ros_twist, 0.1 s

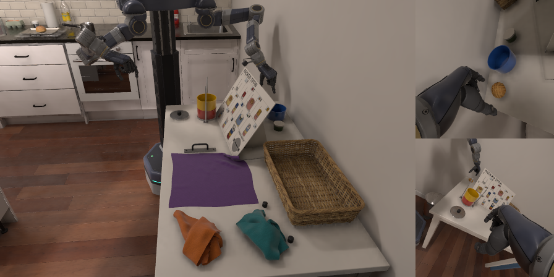R 399 -341 1100, 8 19 -98, 42 89 21, 38, tips 15 10 124, 15 84 126, 6 44 74, -10 40 66, -21 39 59. L 515 389 950, -6 17 -98, -95 -33 0, 52, tips 15 -1 126, 15 -92 127, 6 -44 72, -10 -40 64, -21 -39 58. Base. Camera 1719 -556 1604, -75 36 -55, 43 90 0

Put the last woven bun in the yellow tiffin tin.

right_twist: {linear: {x: 0.000, y: 0.000, z: 0.000}, angular: {x: 0.00, y: 0.00, z: 0.00}}
right_gripper: {position: 0.038}
right_thumb: {thumb_x: 0.000, thumb_y: 0.000, thumb_z: 0.000}
right_index: {index_x: 0.000, index_y: 0.000, index_z: 0.000}
right_middle: {middle_x: 0.000, middle_y: 0.000, middle_z: 0.000}
right_ring: {ring_x: 0.000, ring_y: 0.000, ring_z: 0.000}
right_little: {little_x: 0.000, little_y: 0.000, little_z: 0.000}
left_twist: {linear: {x: 0.043, y: 0.033, z: -0.069}, angular: {x: 0.00, y: 0.00, z: 0.00}}
left_gripper: {position: 0.052}
left_thumb: {thumb_x: 0.002, thumb_y: -0.088, thumb_z: 0.017}
left_index: {index_x: 0.000, index_y: 0.089, index_z: 0.018}
left_middle: {middle_x: 0.010, middle_y: -0.001, middle_z: -0.022}
left_ring: {ring_x: 0.000, ring_y: -0.005, ring_z: -0.009}
left_little: {little_x: 0.009, little_y: -0.006, little_z: -0.018}
cmd_vel: {linear: {x: 0.000, y: 0.000}, angular: {z: 0.00}}
